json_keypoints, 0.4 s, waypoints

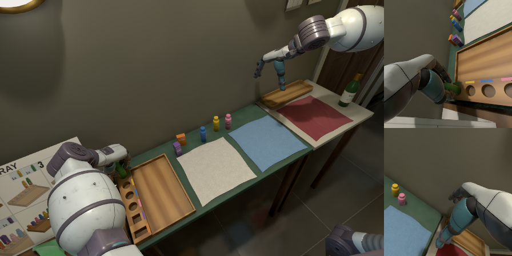R 631 -252 217, 0 0 -100, 99 -14 0, 119, tips 21 -14 152, 30 130 154, 6 130 155. L 808 457 86, 26 7 -96, -28 96 0, 22, tips 22 -34 153, 30 -77 154, 6 -76 154. Base. Camera 244 478 718, 58 -41 -70, -65 -75 -10
{"right": {"points": [630.6, -252.0, 337.0, 562.1, -242.1, 216.9, 699.7, -261.4, 217.2], "thumb": [21.3, -13.6, 151.9], "index": [30.0, 129.6, 153.6], "middle": [5.7, 130.3, 154.5]}, "left": {"points": [777.1, 448.0, 201.5, 801.7, 476.7, 85.7, 813.7, 436.4, 85.9], "thumb": [21.5, -34.2, 153.4], "index": [30.1, -77.3, 154.2], "middle": [6.1, -76.1, 154.2]}, "base": [0.0, 0.0, 0.000]}

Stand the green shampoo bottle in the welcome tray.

{"right": {"points": [630.5, -251.9, 337.1, 561.9, -242.0, 217.0, 699.6, -261.3, 217.3], "index": [30.0, 129.5, 153.6], "middle": [5.7, 130.2, 154.5]}, "left": {"points": [777.1, 448.1, 185.2, 803.9, 469.7, 69.4, 811.6, 443.8, 69.5], "thumb": [21.8, -44.8, 150.8], "index": [29.9, -71.9, 152.6], "middle": [6.3, -72.4, 152.6]}}
